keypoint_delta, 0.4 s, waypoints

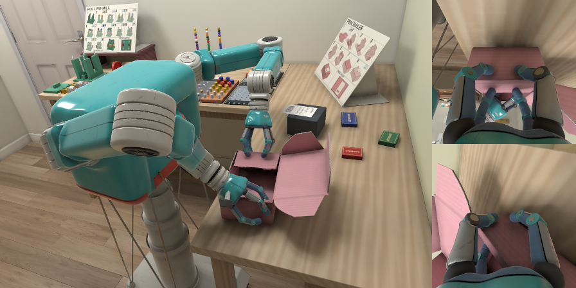R 50 572 580, 70 67 -23, -44 67 60, 31, tips 0 -22 123, 22 0 123, 0 22 123, -22 0 123. L 65 531 789, -14 86 -49, 85 36 39, 50, tips 0 32 123, 31 0 123, 0 -31 123, -31 0 123. Base. Camera 609, -6 52 85, 99 11 0

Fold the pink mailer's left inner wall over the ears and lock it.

R498517499503491498511489491t500500501i500500500m500499500r500500500 L484508472546506555534540542i500500500m500499500r499500500 B500500500
